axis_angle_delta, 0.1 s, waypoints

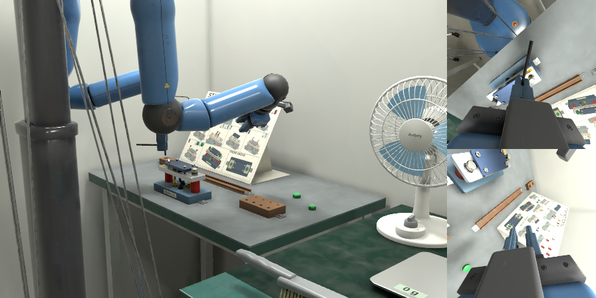R 439 -115 226, 21 79 -57, 15 56 82, 20. L 276 82 148, 0 -1 -100, 75 66 -1, 4. Base. Camera -602 -1268 511, 62 75 -23, 77 -64 0

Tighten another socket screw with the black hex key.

right position: 0.0 -0.1 0.1; rotation: -0.04 0.04 -1.00 0.5
left position: 1.5 -0.6 -0.5; rotation: -0.23 -0.27 -0.93 0.1; gripper: 0.0
base: 0.0 0.0 0.0
